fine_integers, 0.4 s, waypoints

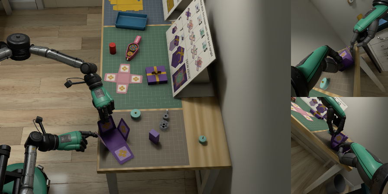R 509 47 831, 37 9 -93, 90 20 38, 0, tips 33 78 95, 29 109 122, 5 40 64, -10 38 59, -22 38 55. L 595 140 867, 16 -39 -91, -35 84 -42, 0, tips 16 -41 124, 23 -53 126, 7 -51 125, -10 -43 56, -22 -41 51. Base. Camera 705 -671 2154, 4 58 -81, 100 -6 1
50856,4690,83052,17891,22400,4430,0,3280,7837,9477,2871,10921,12167,543,4041,6410,-998,3796,5882,-2192,3762,5483,59523,14023,86746,-5826,29297,-6476,0,1558,-4071,12421,2307,-5290,12568,686,-5142,12492,-995,-4315,5591,-2171,-4149,5115,0,0,0

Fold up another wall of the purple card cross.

55989,5315,82977,16705,25611,2042,0,3286,7837,9549,2878,11011,12102,541,4042,6344,-1003,3800,5876,-2167,3767,5473,59533,14036,86763,-5811,29293,-6469,0,1717,-5766,11746,2136,-4449,12243,582,-4428,12119,-1034,-4275,5582,-2110,-4075,5146,-2,2,0
